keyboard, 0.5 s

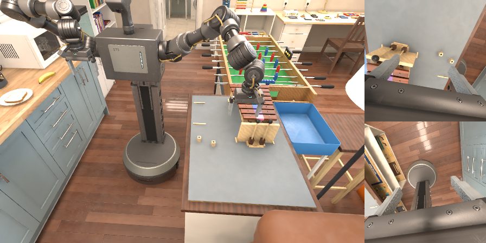R -486 485 900, 0 100 0, -99 0 12, 110. L 276 573 688, 0 100 0, -100 0 6, 110. Base. Camera 866, 0 67 74, 100 0 0

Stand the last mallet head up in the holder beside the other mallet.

L> a49 s26
